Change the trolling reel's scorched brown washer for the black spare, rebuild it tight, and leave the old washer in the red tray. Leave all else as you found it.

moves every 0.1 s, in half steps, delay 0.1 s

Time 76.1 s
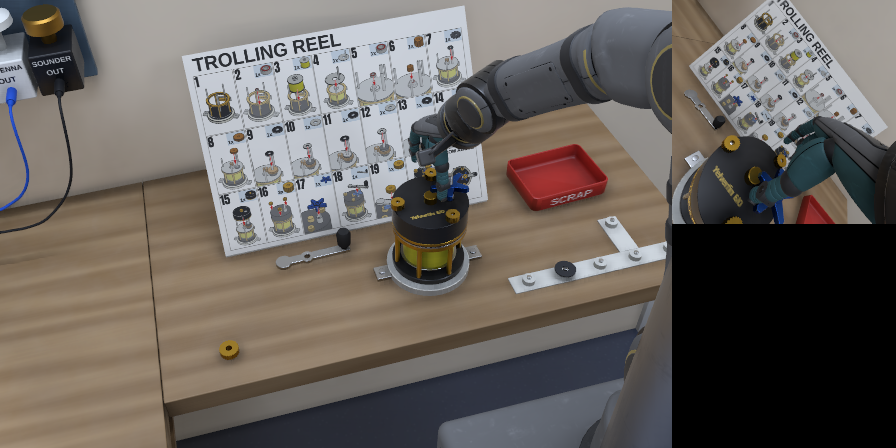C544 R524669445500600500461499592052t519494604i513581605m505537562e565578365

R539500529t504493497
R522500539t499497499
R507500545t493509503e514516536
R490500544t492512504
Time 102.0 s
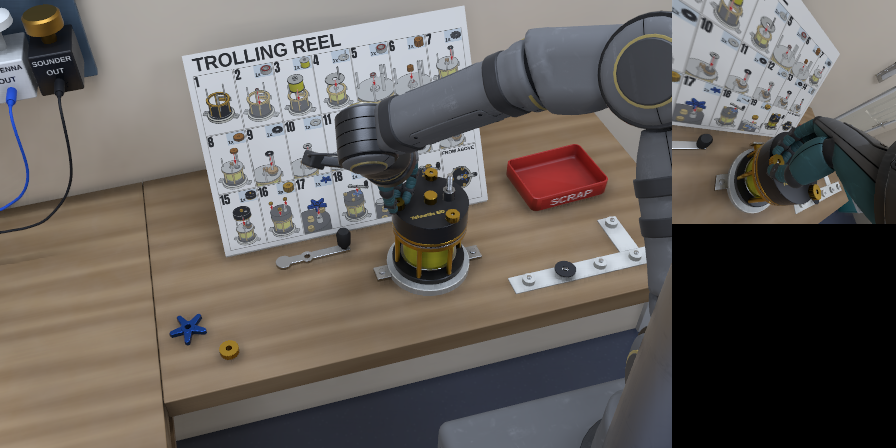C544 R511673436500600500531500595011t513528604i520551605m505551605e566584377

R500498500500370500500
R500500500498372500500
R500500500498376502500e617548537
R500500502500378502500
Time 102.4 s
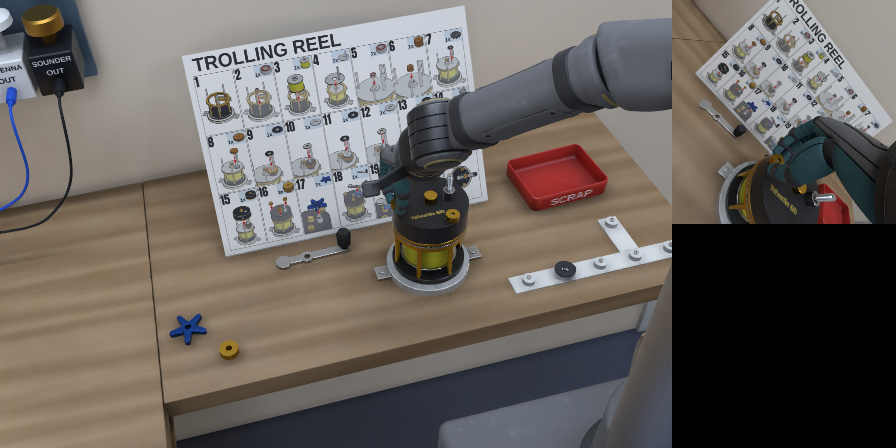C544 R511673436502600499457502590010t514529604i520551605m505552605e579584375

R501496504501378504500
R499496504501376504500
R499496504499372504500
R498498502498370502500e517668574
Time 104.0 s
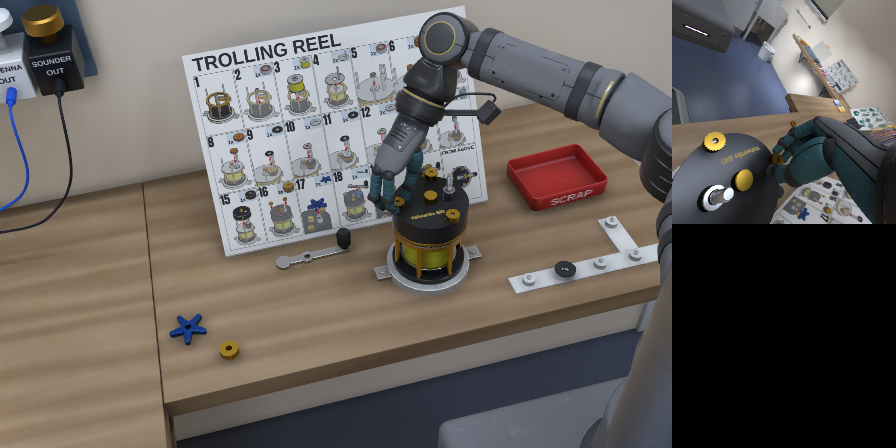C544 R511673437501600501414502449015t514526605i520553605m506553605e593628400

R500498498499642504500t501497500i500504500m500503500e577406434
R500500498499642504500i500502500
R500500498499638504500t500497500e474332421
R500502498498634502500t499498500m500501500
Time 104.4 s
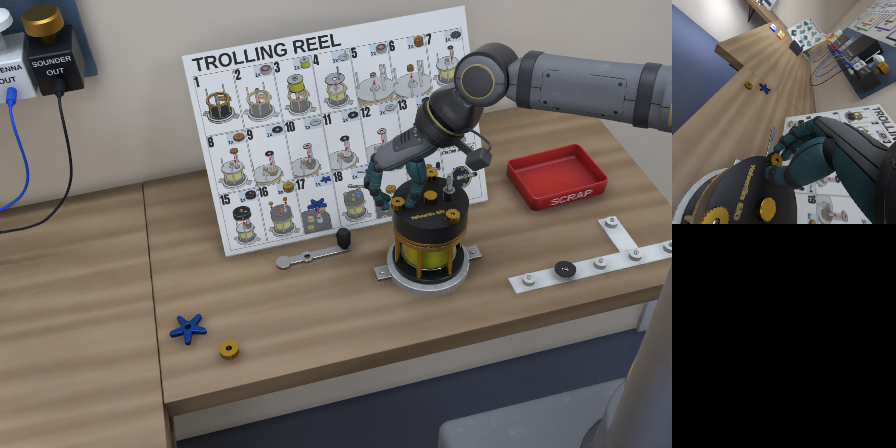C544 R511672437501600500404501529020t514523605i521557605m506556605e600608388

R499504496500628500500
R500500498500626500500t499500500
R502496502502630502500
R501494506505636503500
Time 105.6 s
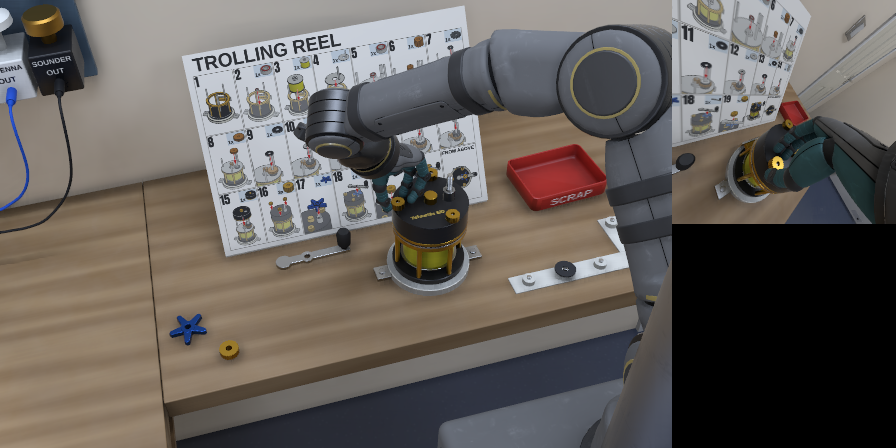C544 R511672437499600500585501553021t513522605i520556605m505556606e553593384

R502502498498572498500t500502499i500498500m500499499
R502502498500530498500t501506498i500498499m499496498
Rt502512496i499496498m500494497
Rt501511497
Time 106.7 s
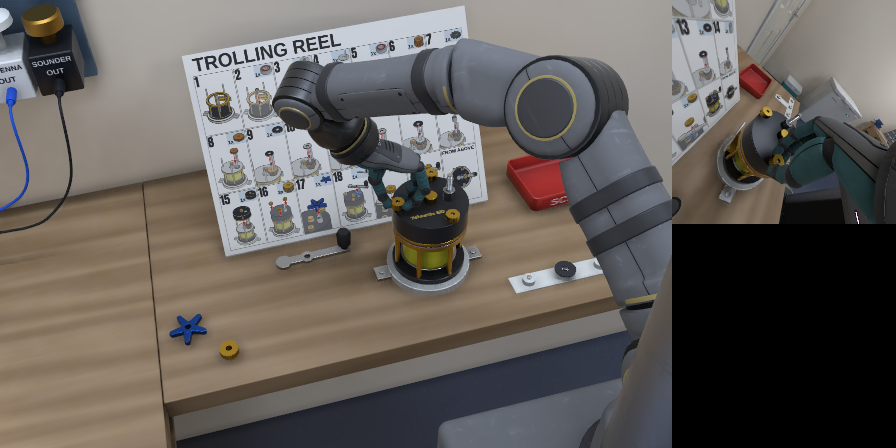C544 R511672437500600500600500503012t513527604i520551605m506552605e546602390

R502498502500414500500e539448474
R502496500500378500500
R504496499500368500500t501510497i499495499
R502496502500366500500t501512496i499495498m499494498
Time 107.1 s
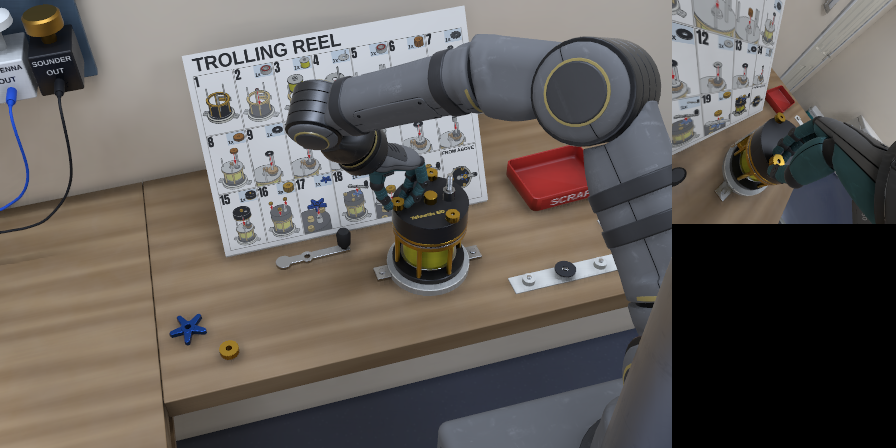C544 R511672437500600500587500549012t513527604i520551605m506551605e550596386

R502498502500366500500t501513496i499494498e572438443
R502498502500366500500t501514495m499494497
R502498500500366500500
R502498500500368500500
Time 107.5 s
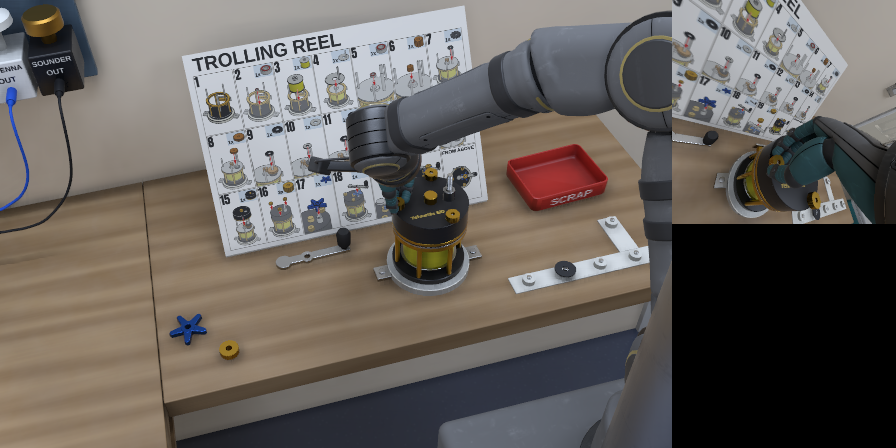C544 R511672437500600500518500598011t514527604i520550605m505550605e564583375

R502498500498370500500e569484475
R502498502498378502500
R502500502498386502500t499513496i499493498e618546547
R501498504501390504500
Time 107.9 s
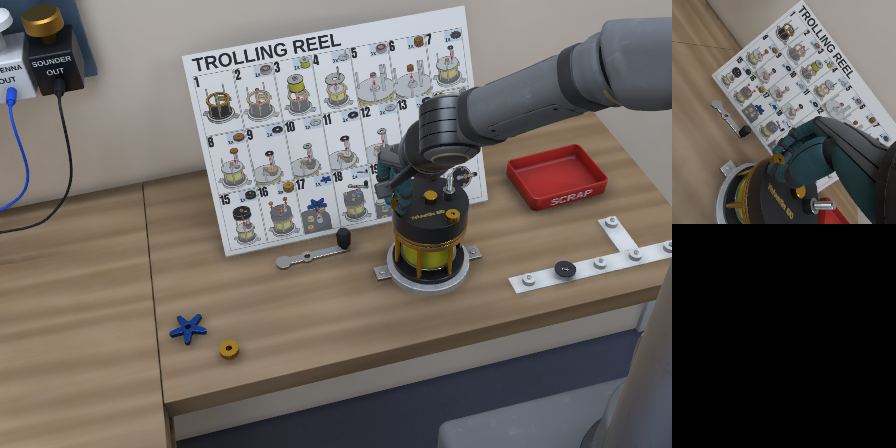C544 R511673436502600499448502585010t514529604i520551605m504552605e577583374

R501496504501390504500
R501494506501384504500
R501496504498376502500
R501496504498370502500
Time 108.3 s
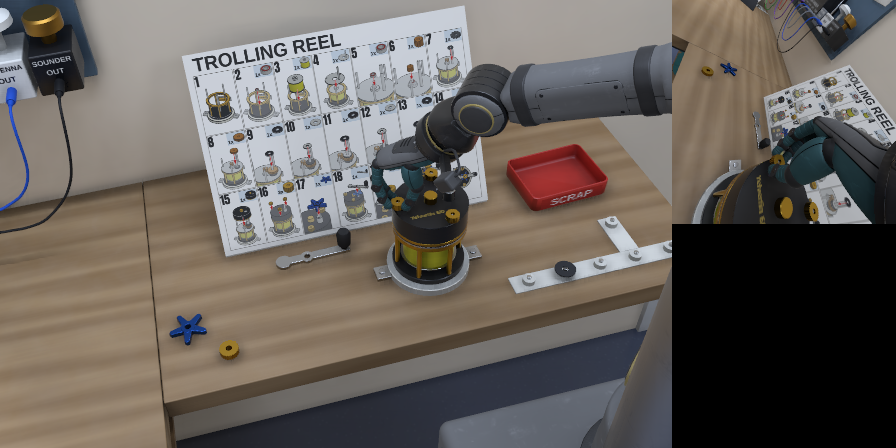C544 R511672436502600501410501543011t513528604i520550605m504551605e596599385

R501498504496366503500e480648572
R500498502496364503500
R500498502496364503500
R500498500496364501500
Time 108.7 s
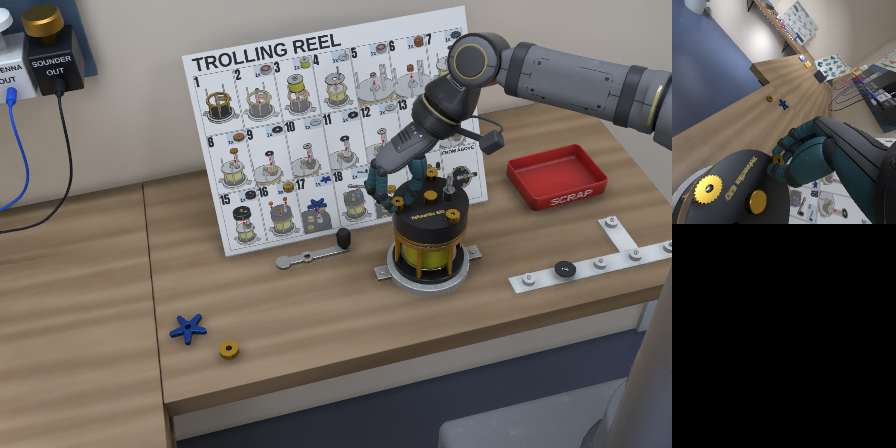C544 R511672437501600502405501468010t514528604i520551605m505551605e598625397

R498498500496372501500t498513495i498493497m501494498
R498498498496408501500
R500498498498456500500t498509497i499494498m500495499
R500498498498528498500t499504499i500498500m499498499e526504496
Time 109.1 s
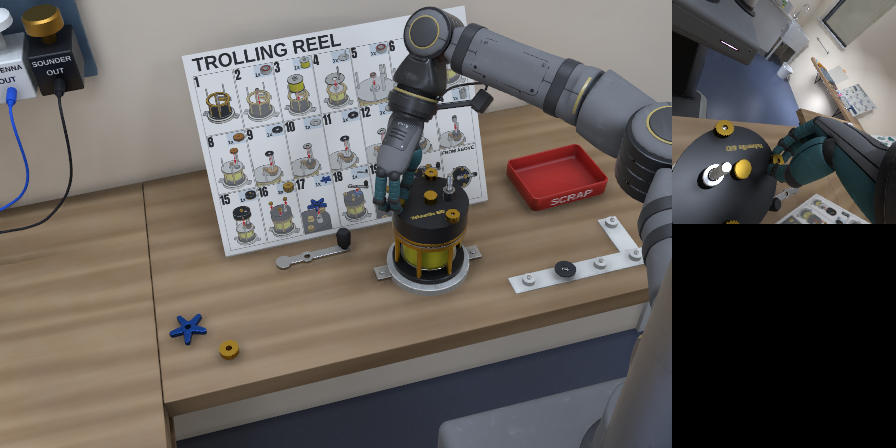C544 R511672437499600501447500415011t513528604i520551605m506551605e577630404

R500498500500586498500t501500500i500501501m499501500
R500498500498624500500t500499500i500502500m499502499
R502498500498638502500t500499500i500502500m500502500e620460452
R502498498498642502500t500498500i500502500m500503500
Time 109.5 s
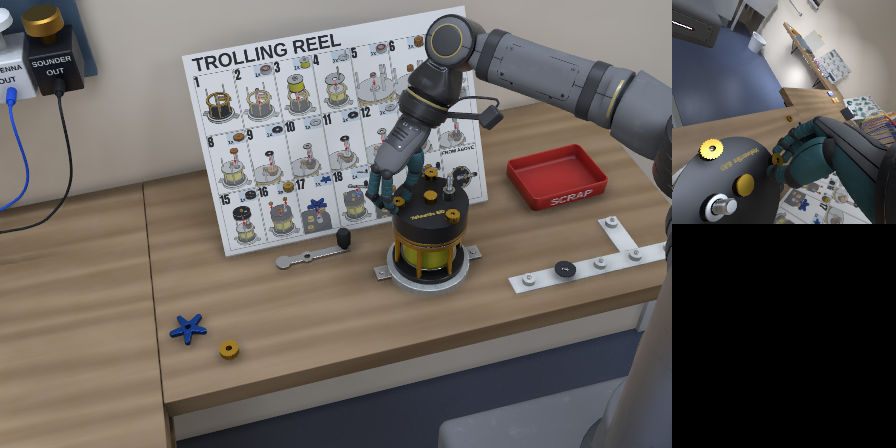C544 R511672437501600501414501449014t513526605i520553606m504552605e588628402

R502498498498644502500t501497500i500504500m500503500e573404432
R500498498498642502500i500503500
R500502498499638504500
R500504498498632502500t500499500
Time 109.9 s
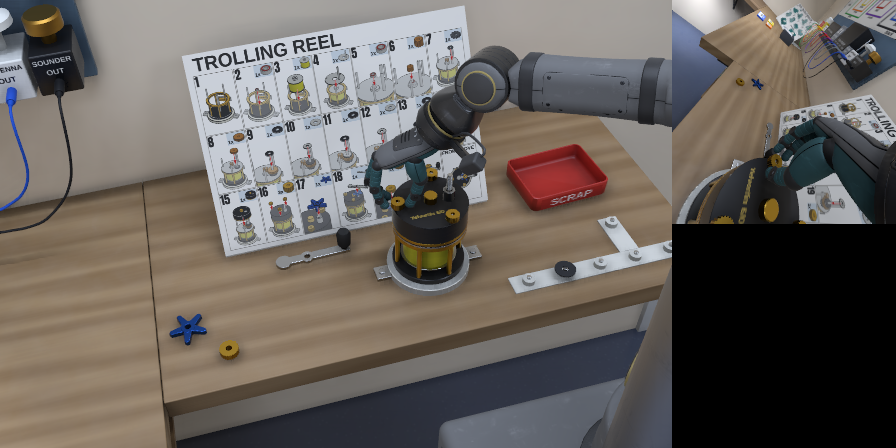C544 R511672437502600500408501538021t514523605i520557606m504556605e599606388

R502504498500628502500t499499500m501501501e347322396
R502498500500628502500
R502494502502632502500
R503492506504636501500
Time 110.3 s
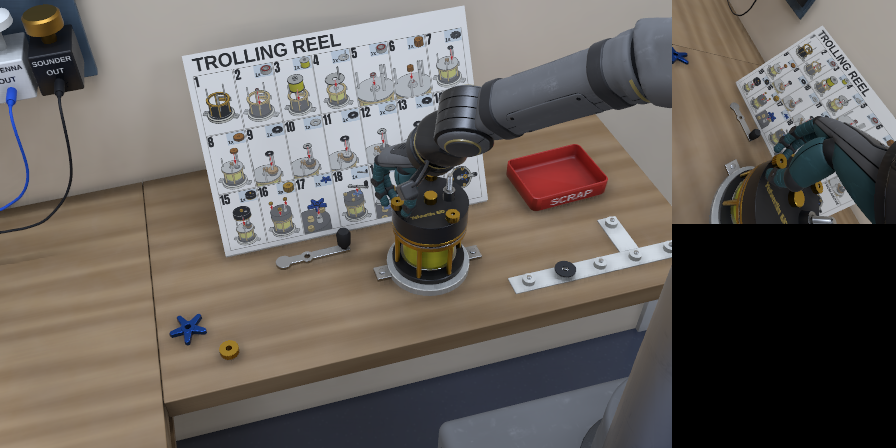C544 R511673436501600498458502591022t513522605i520557606m505556605e574581373

R501492508504640501500e421506512
R501494506504642499500e432532545
R501496504502644498500
R500498500501644496500
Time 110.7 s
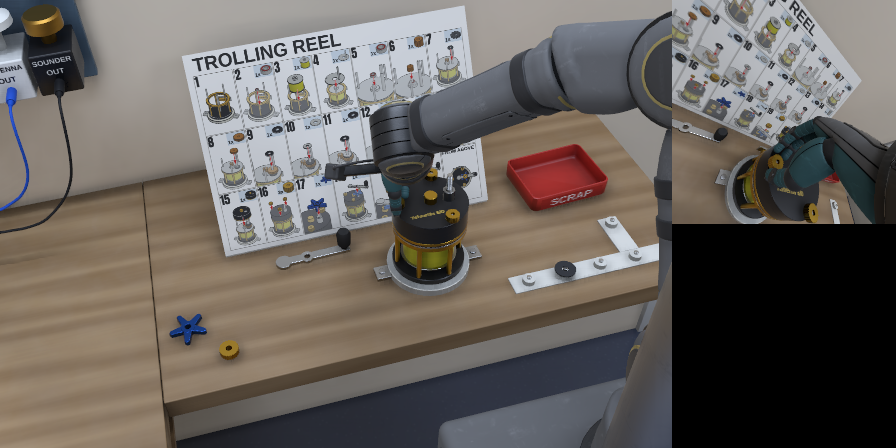C544 R511672437499600500537501593022t513522605i520557606m505557606e562584376

R500500498499644496500
R502502498500644498500t500505500i500494500m500494500e426578562
R502502498498644498500
R502502498498618498500t500505500i500493500m500494500
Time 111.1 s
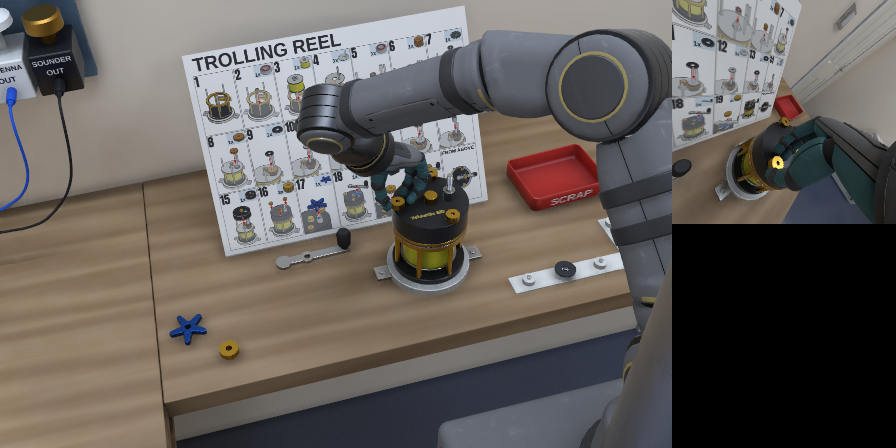C544 R511672437499600501594501534016t513525605i520553606m505553606e550596386

R502500498497572496500t500501499i499498499m500499499
R502500498t501507498i499497499m500497498
R502500498500508498500t502512496i499495498m500494497
Rt501510497i499496498m500495498
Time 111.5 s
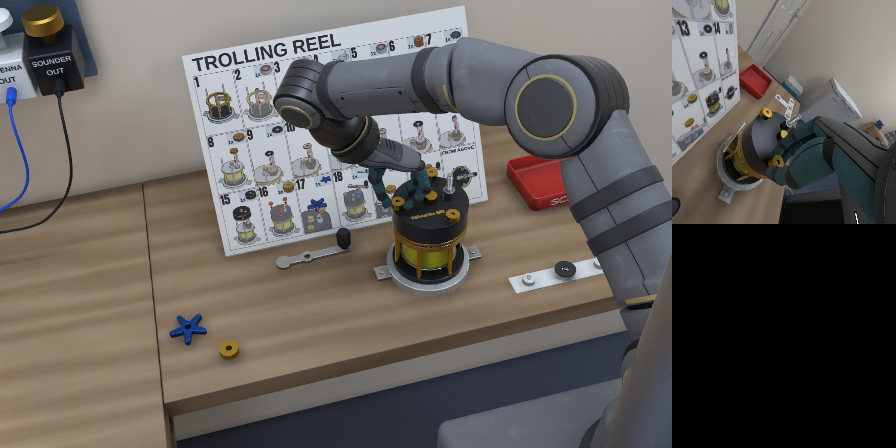C544 R511672437500600500600500503012t513526604i520550605m506551605e546602389

Rt501510497i499495498
R502498500500492500500m499495498
R502498500500456502500t501511497m499494498
R502498500500414502500t501512496i499494498e539450474
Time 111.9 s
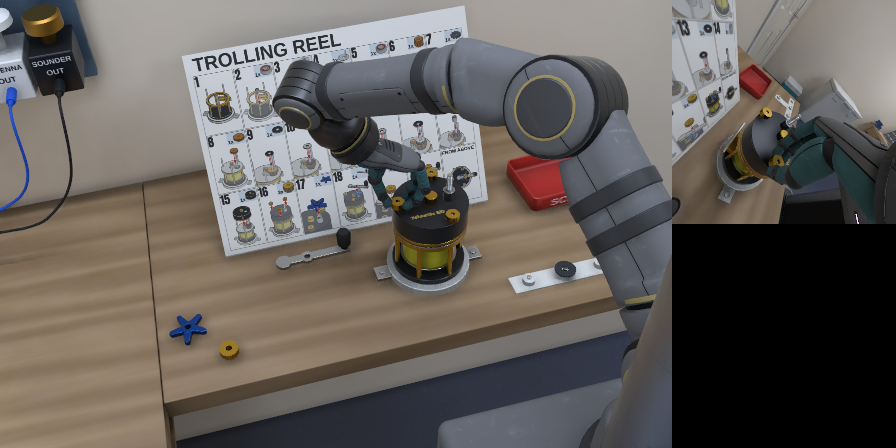C544 R511672437500600500600500509011t513527604i520550605m505551605e546601389

R502498500500382500500t501511497i499495499
R502498500500368500500t500510497m500496498
R502498500500366500500t500512497m500495498
R502498500500364500500t500513496i499494498e570436443
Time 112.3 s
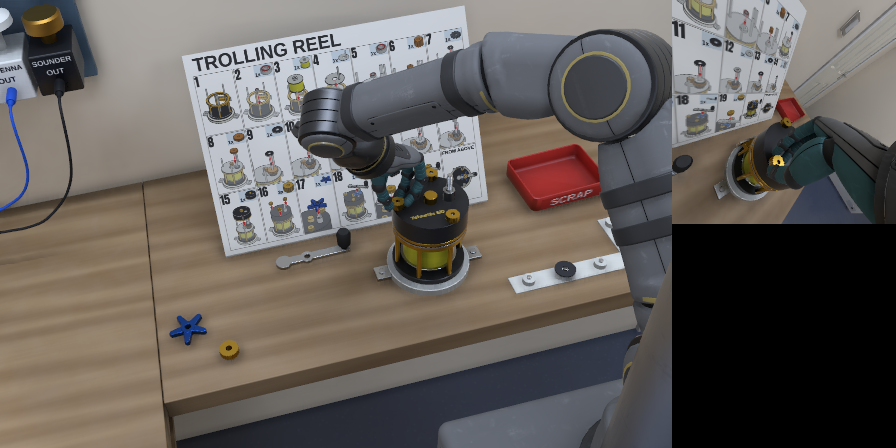C544 R511672437500600500569500572011t513527604i520550605m505550605e556589381

R502498500500366500500t500514495m500494497
R502498500500366500500
R502498500500368500500
R502500500500370500500e567486478
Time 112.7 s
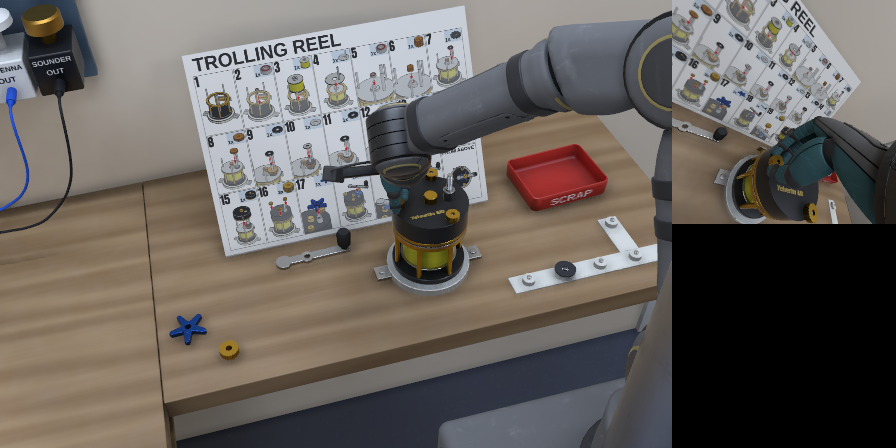C544 R511672436501600500498500600011t513528604i520550605m505551605e566581372

R502500500498378500500
R502500502498386502500e619546549
R501500504498392502500t499511496i498492497m500492497
R501496504501394504500
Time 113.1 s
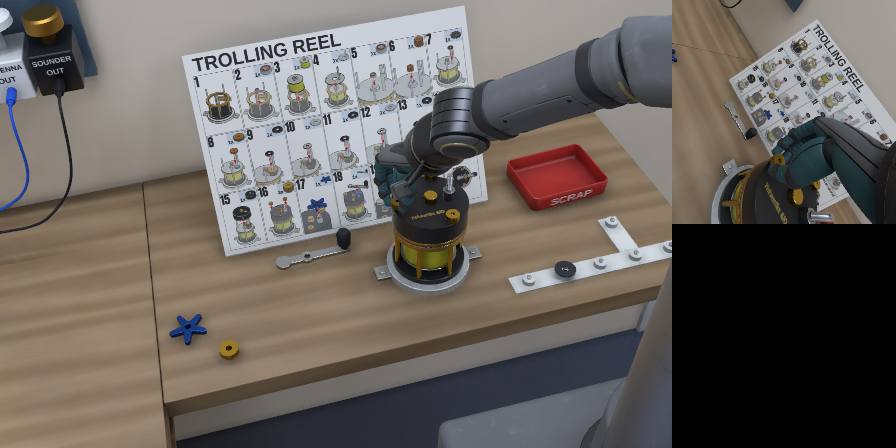C544 R511672436502600499434502575010t513528603i520550605m505552605e583586377

R501496504501388504500
R503496504499378504500
R503496504498370502500e539682581
R503498504496366503500
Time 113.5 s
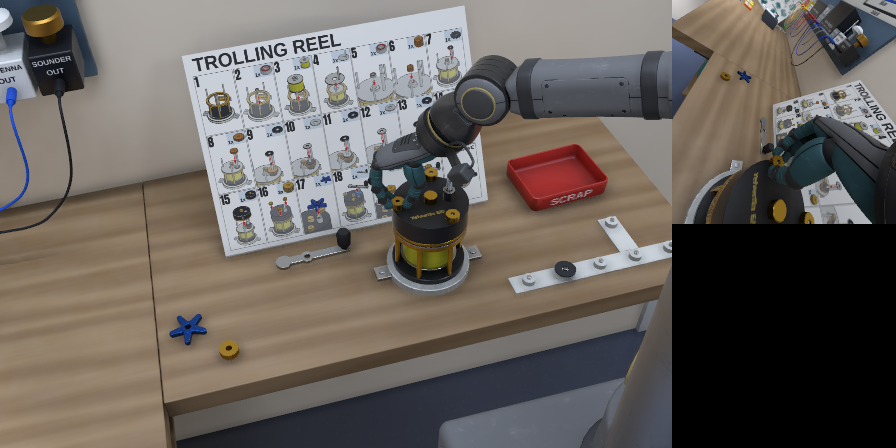C544 R511672436501600501404501527011t512527604i520550605m505551605e599606388

R503498504496364503500
R500498502496364501500
R500498502498364500500
R500498500498370500500e368526540
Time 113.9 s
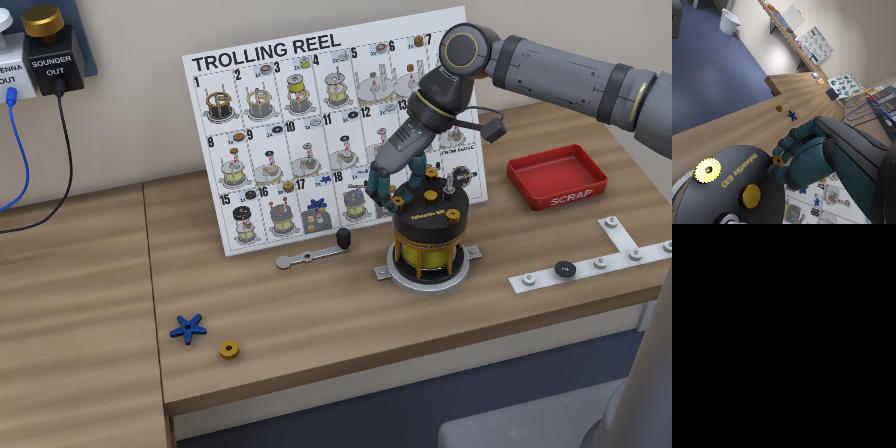C544 R511672437500600501418501442011t513527604i520550605m505551605e588628401

R500498500498406500500
R500498500498456500500t499510497i499495498m500495498
R500498500500528498500t500503499i500498499m500498499
R500498500500586498500t500499500i500501500m500501500e584490481
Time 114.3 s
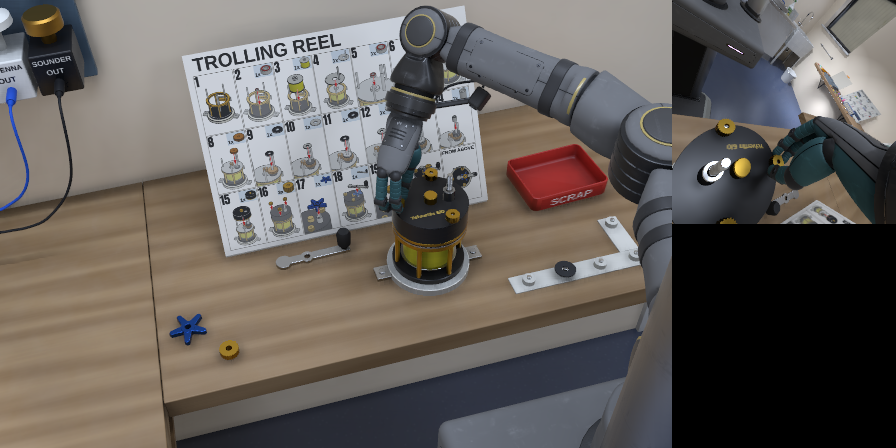C544 R511672437500600501443500417012t513527604i520550605m505551605e578630404

R500498502500624498500t500499500i500502500m500502500
R502498502498640500500t500498500i500502500m500502500e620464452
R502498500498644502500t500498500i500502500m500502500
R502498498499644504500t500497500i500502500m500502500
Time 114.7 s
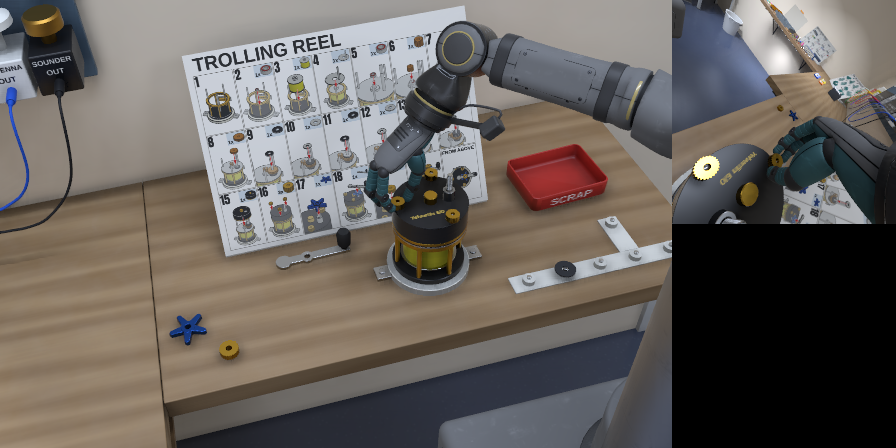C544 R511672437502600501403502478016t513525604i520553605m505553605e597624397

R500498498499640504500t500499500i499502500m500502500
R500502498499634504500m500502500e470332420
R500504498498630502500t500499500i500502500m500502500
R502504498500626502500
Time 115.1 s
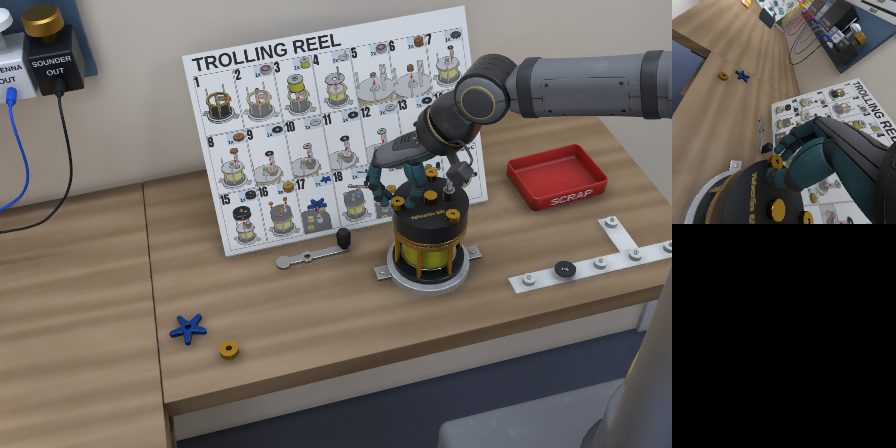C544 R511672437501600500411501546020t513523604i519555605m505555605e599606388

R502500500500628502500e329364398
R502492502502632502500
R503490506502636502500
R501490508504640501500m500501501
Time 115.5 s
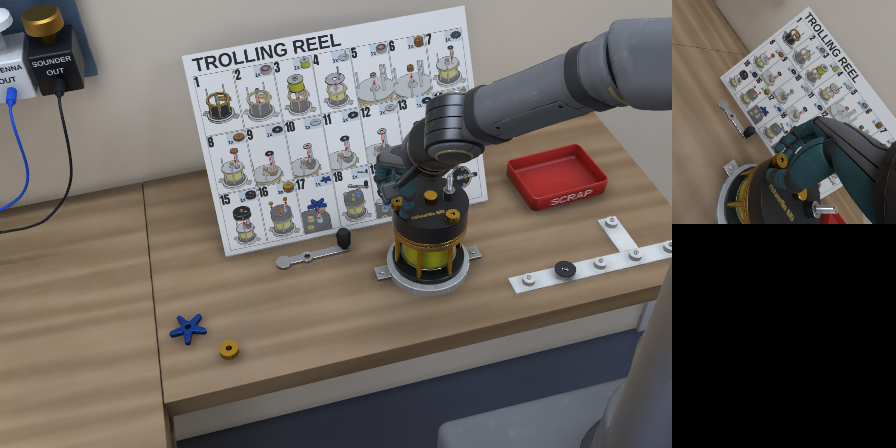C544 R511673436500600498475502597022t512522604i520556605m505556605e570580371

R501492506504642499500e431528541
R501496504504644497500e432546561
R500500500502644498500
R502500500500644498500
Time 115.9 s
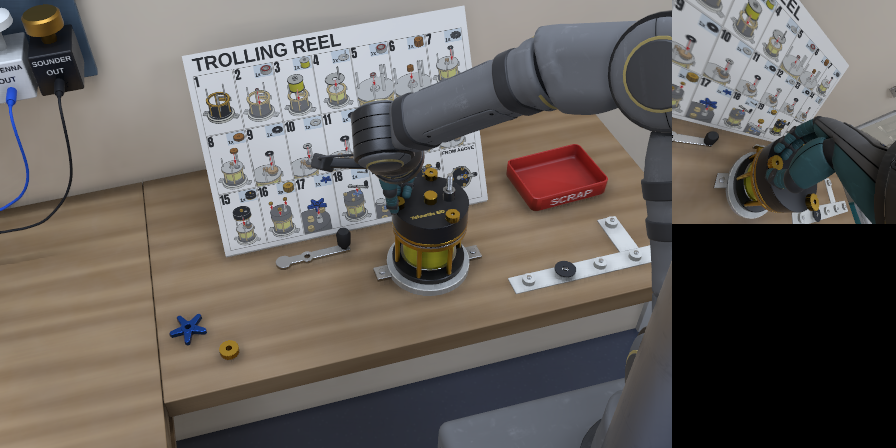C544 R511672437499600500554501584022t512522604i520557605m506557606e559586379

R502500498500644498500t500504500i500496500m500494499
R502500498499644496500e430584557
R499502496497622496500t500503501i500496500m500494500
R502502498497578496500t500498500i500495500m500495500
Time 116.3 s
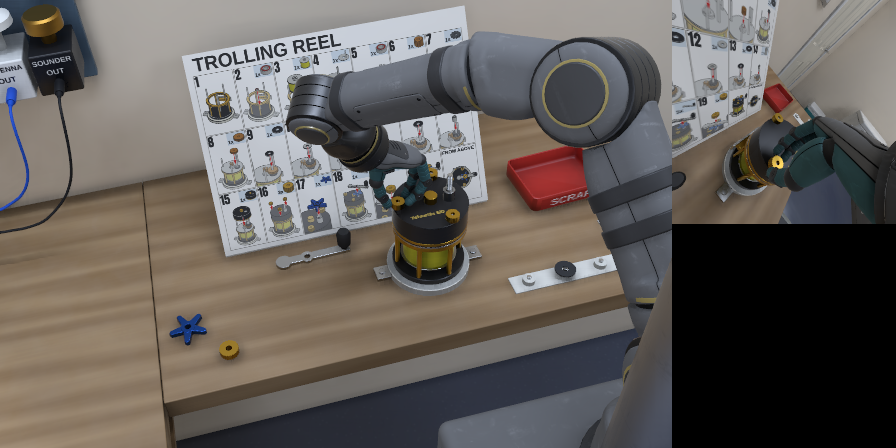C544 R511672437499600501598501518015t512525604i520553605m506552605e548599388

Rm500501500
Rt501504499i500499500m500498499
Rt501510498i499498499m499496498
Rt501513497i499497498m499494498
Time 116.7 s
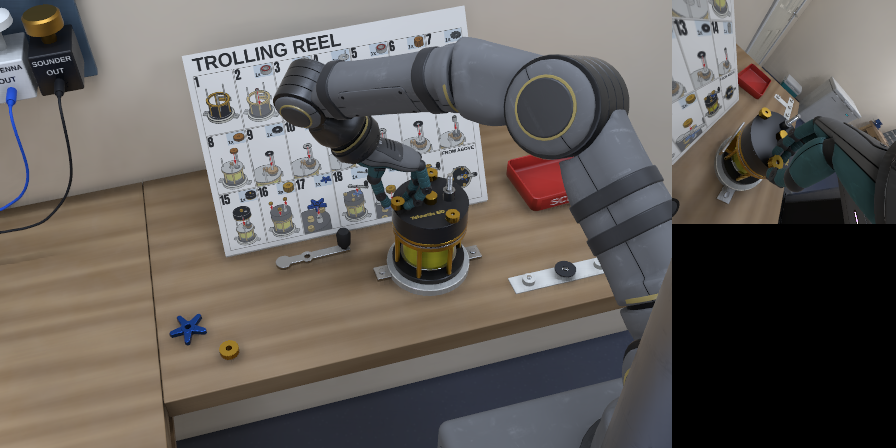C544 R511672437500600500600500503013t513526604i520551605m505551605e546602389

Rt501509498m500496498
Rm500496498
R502498500500480500500
R502498500500440502500t500510497i499495499m500495498
R502498500500400502500e543440465
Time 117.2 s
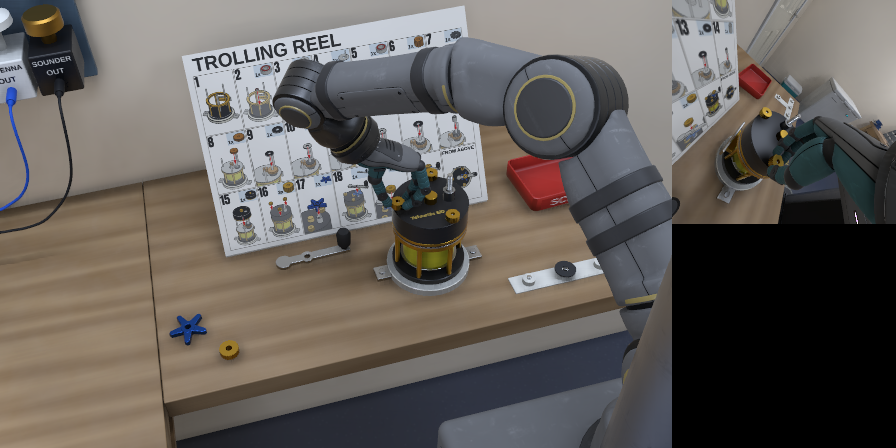C544 R511672437500600500600500509012t513527604i520551605m505551605e547600388

R502498500500376502500
R502498502500366500500t500512496i499494498m500494498
R500498502502364500500t501513496e568432443
R502498500502364500500
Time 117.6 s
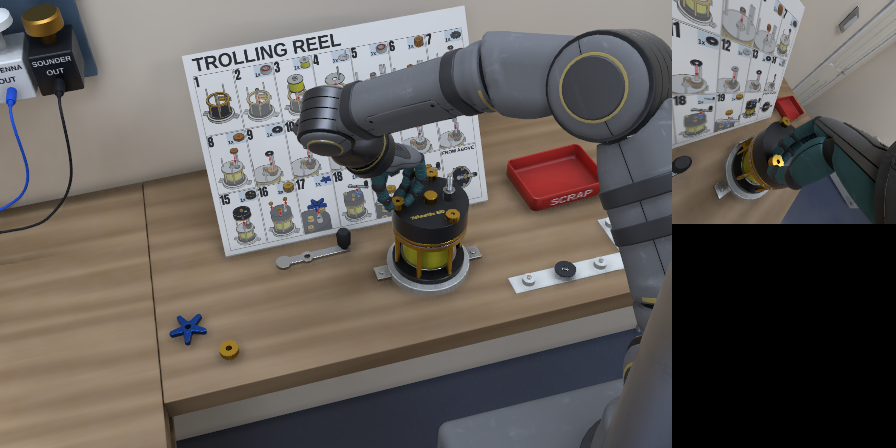C544 R511672437500600500570500571011t513526604i519550605m506550605e557588380

R502498500500366500500
R502498500500366500500
R502498500500368500500e563476464
R502500500500374500500
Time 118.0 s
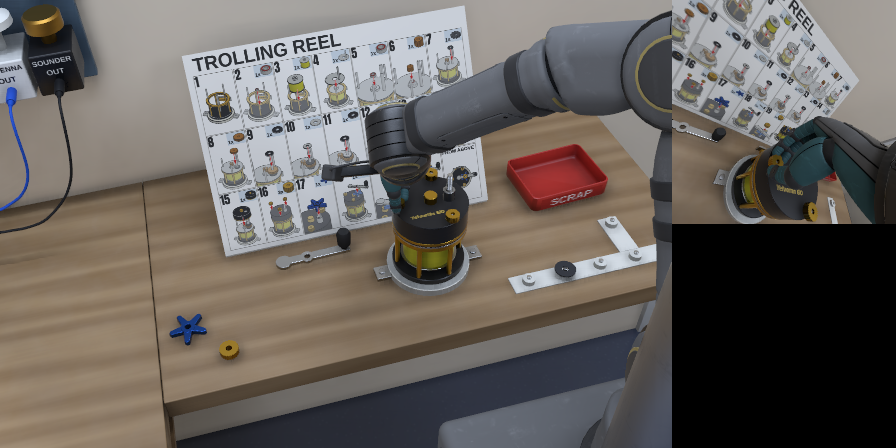C544 R511672437500600500499500600011t513527604i520551605m506550605e567580371

R500500500498382500500
R500502500498390502500e629562562
R498498502499394504500t499511496i499492497m499492496
R500496502499390504500
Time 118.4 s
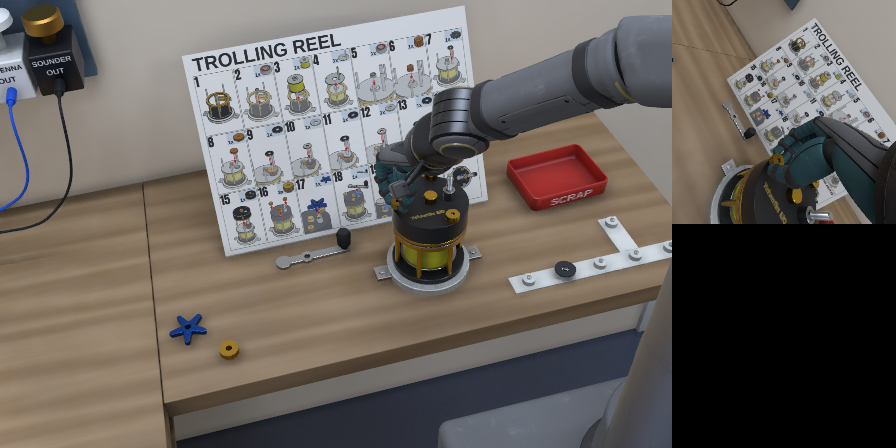C544 R511672436502600500436502577011t513528604i520551605m506551605e586587378

R501496504499382504500
R503496504498374502500i499495498m500493497
R503498504498368502500t501511497i499496499m500494498
R500498502498366502500t501513496i499495499e460628571
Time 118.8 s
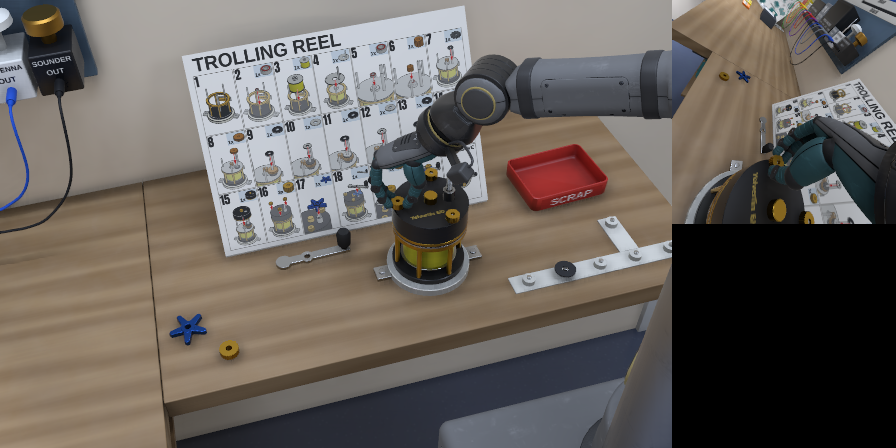C544 R511672437501600501402501519011t512527604i520551605m505550605e601616392

R500498500498364502500i499494498
R500498500498364500500t499513496i499492498m500493497
R500498500498364500500e372540548
R500498498498384500500
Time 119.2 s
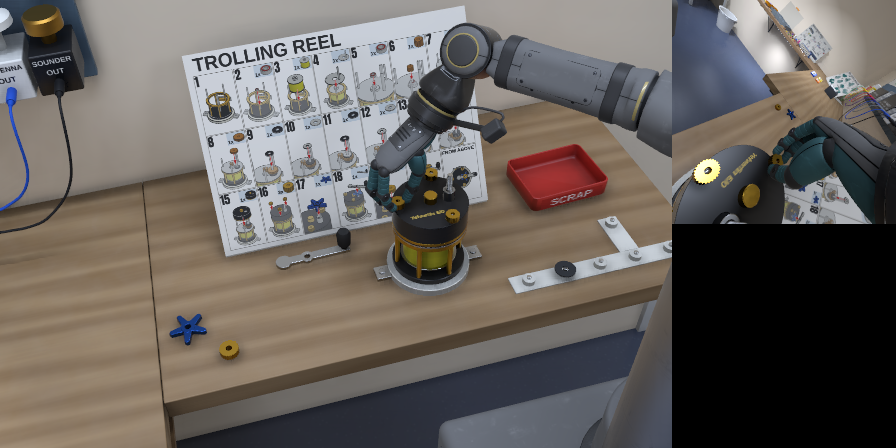C544 R511672437500600501412501452011t513528604i520551605m505550605e592627400

R500498498498424500500
R502498498498484498500t500507498i499496499m500496499
R502498500500552498500t500501500i500501500m500499500
R502498500500604498500t501500500i500502500m500501500e603486474
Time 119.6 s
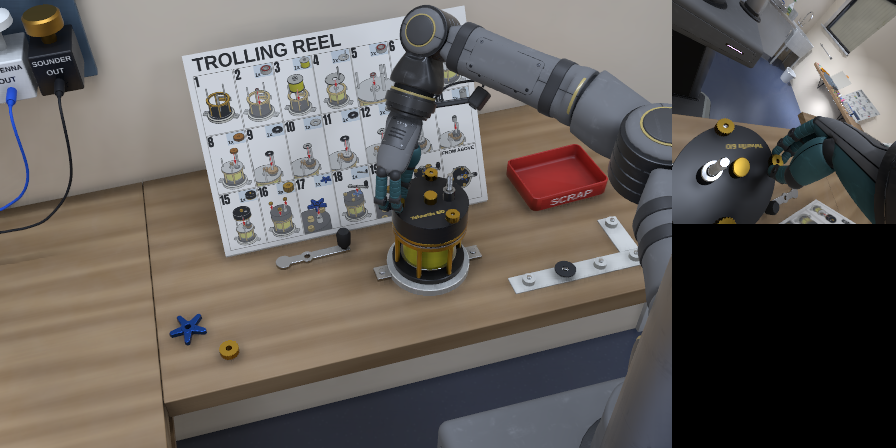C544 R511672437499600500444500417012t512527604i520551605m506550605e580630404

R502498500500632500500t501499500i500502500m500502500
R502498500498640500500t500499500i500502500m500502500
R502498500498642502500t500498500i500503500m500503500e591420436
R502500498498642502500t500497500i500503500
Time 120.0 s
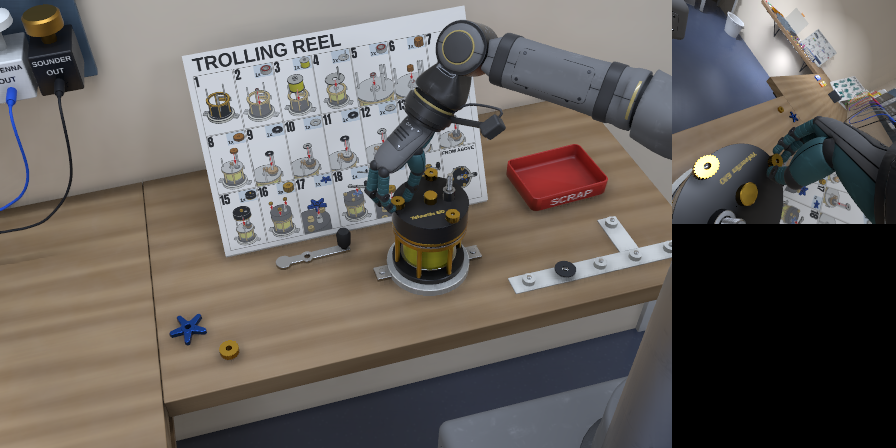C544 R511672437501600501403502476016t513525604i520554605m506553606e598622396

R500500498501638504500t500498500i500503500m500503500
R500502498500632502500e442320414
R500504498500628502500t500499500
R500504498500626502500e335340395
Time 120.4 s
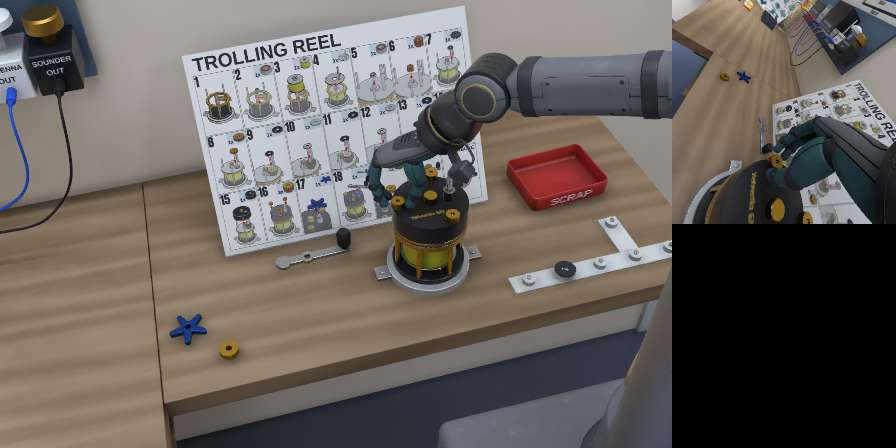C544 R511672437502600500415502552021t512523604i520557605m506556606e592595383

R502496500502628502500
R503492504502632502500
R503490506504638501500
R501492508504642501500m499501500e426514521
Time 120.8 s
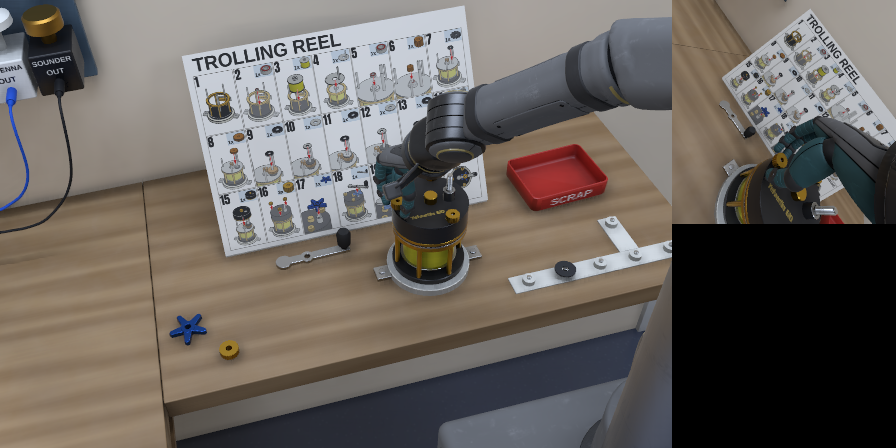C544 R511673436501600498463502593022t512523604i520557605m506556605e572581371

R501494504504644499500e435534550
R500496502502644498500
R500498500501642496500
R500500500499642496500t500502500i500498500m500498500
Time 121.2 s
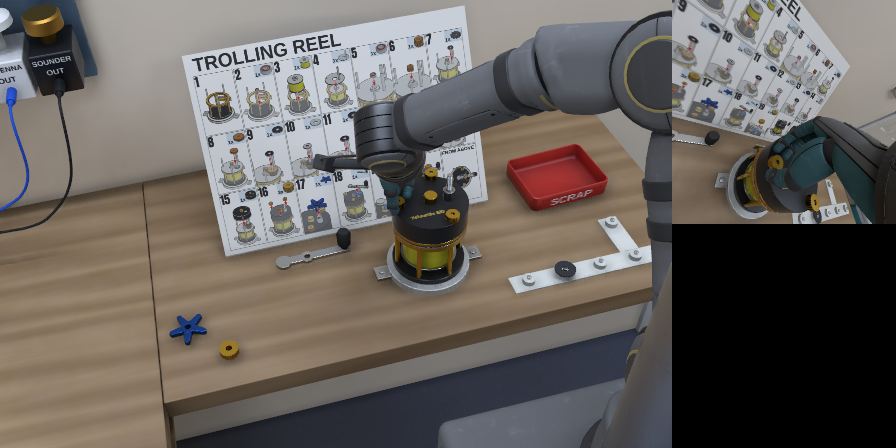C544 R511672437498600500553501585022t512522604i520557605m505557605e557587379

R502500498499642496500t500505500i500494500m501495500e428582559
R502500498500640498500
R501500496500606498500t500505500i500494500m500495500
R502500498498560498500t501501500i500497500
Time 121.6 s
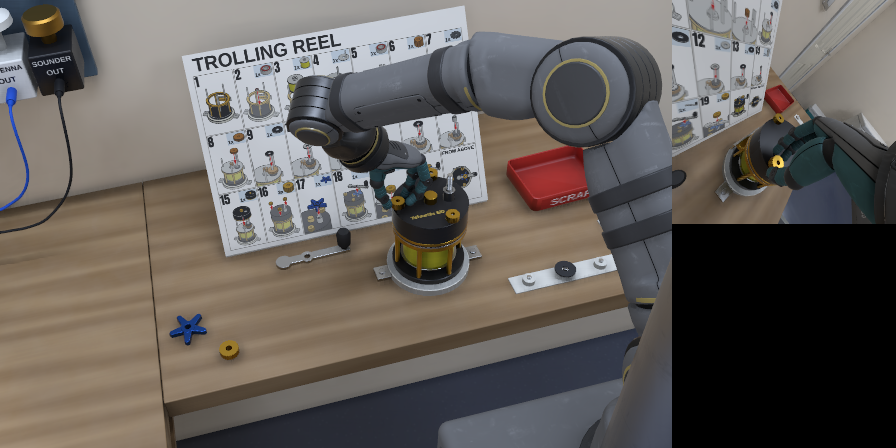C544 R511672437499600501598501520015t512525605i520552606m506553605e547599388

Rt501506498i499498499m500498499
Rt502511497i498495498m500496498
hold
Rt502511497i499494498m500496498
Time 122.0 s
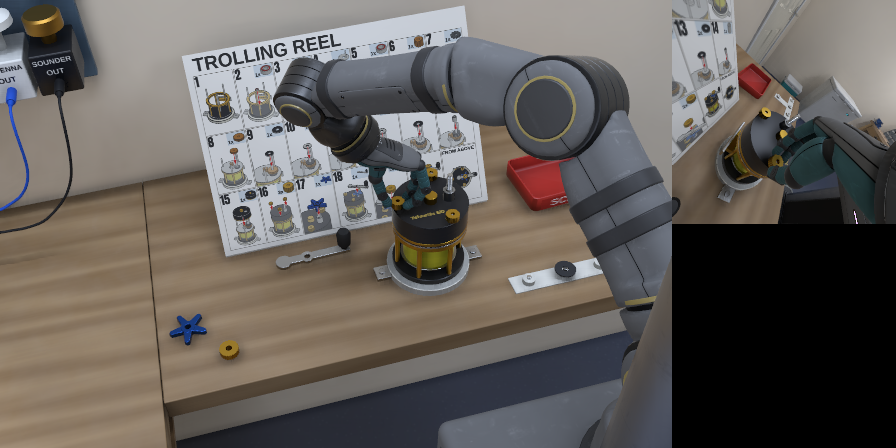C544 R511672437500600500600500503012t512527604i520551605m506551605e545601389

R502500500500484500500
R502500502500444500500
R502498502500402500500e542442467
R502498502500376500500
